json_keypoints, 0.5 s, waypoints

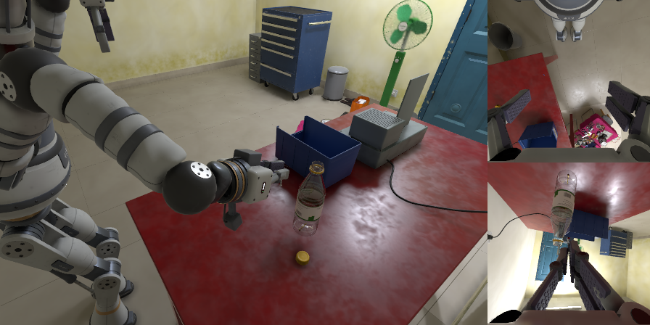R 551 -469 233, 82 38 -43, -47 87 -13, 3. L 281 0 394, 0 0 -100, 0 100 0, 120. Camera 325 -819 561, 32 74 -59, 92 -39 0
{"right": {"points": [452.2, -514.0, 284.8, 556.0, -478.5, 234.9, 545.4, -458.7, 232.0]}, "left": {"points": [281.1, -0.2, 514.2, 281.1, 69.6, 394.1, 281.3, -70.4, 394.4]}}

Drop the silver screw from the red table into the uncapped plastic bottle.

{"right": {"points": [516.6, -495.4, 264.7, 633.4, -468.1, 254.5, 627.2, -449.1, 253.8]}, "left": {"points": [281.2, -0.2, 514.2, 281.2, 69.7, 394.1, 281.4, -70.3, 394.3]}}
